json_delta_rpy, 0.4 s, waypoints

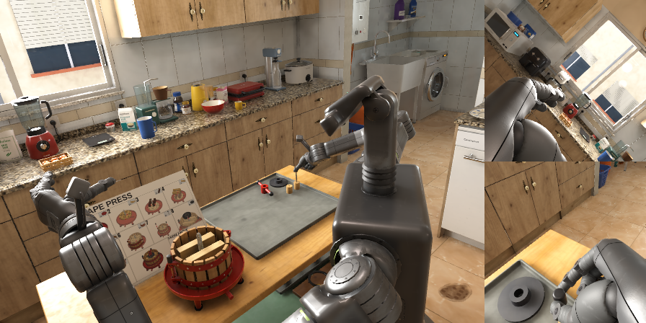R 352 -705 932, 66 -7 -75, -12 -99 -1, 3, tips 15 33 124, 16 58 125, 7 44 71, -10 40 63, -21 39 57. L 542 260 1354, 36 -93 2, -92 -36 -16, 96, tips 15 12 123, 21 -106 124, 4 -106 125, -13 -107 122, -28 -104 102. Base. Camera 13 671 1622, 37 -83 -41, -93 -36 -10

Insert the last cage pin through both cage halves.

{"right": {"position": {"x": 0.6, "y": 5.9, "z": 45.3}, "grip": 0.00, "thumb": {"thumb_x": 1.0, "thumb_y": 11.7, "thumb_z": -3.5}, "index": {"index_x": 1.3, "index_y": -10.4, "index_z": -3.6}, "middle": {"middle_x": 0.0, "middle_y": 0.1, "middle_z": -3.9}, "ring": {"ring_x": 0.0, "ring_y": 0.1, "ring_z": -3.9}, "little": {"little_x": 0.0, "little_y": 0.5, "little_z": -2.9}}, "left": {"position": {"x": 0.0, "y": 0.7, "z": -0.1}, "rotation": {"roll": -0.1, "pitch": 0.0, "yaw": 0.1}}, "base": {"forward": -0.3, "left": -0.6, "turn_left": 0.0}}
